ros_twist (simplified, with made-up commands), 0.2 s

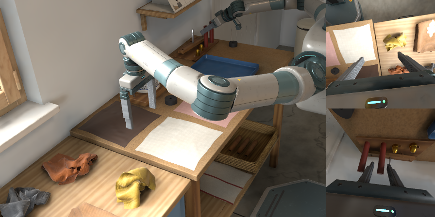R 799 -476 109, 78 -11 -62, 15 99 0, 49. L 529 532 228, 0 0 -100, 0 100 0, 128. Base. Camera -193 1446 990, 48 -69 -54, -85 -53 -7

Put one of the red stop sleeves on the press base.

right_twist: {linear: {x: 0.001, y: 0.000, z: 0.002}, angular: {x: 0.00, y: 0.00, z: 0.00}}
right_gripper: {position: 0.049}
left_twist: {linear: {x: -0.002, y: 0.001, z: 0.001}, angular: {x: 0.00, y: 0.00, z: 0.00}}
left_gripper: {position: 0.128}
cmd_vel: {linear: {x: 0.000, y: 0.000}, angular: {z: 0.00}}
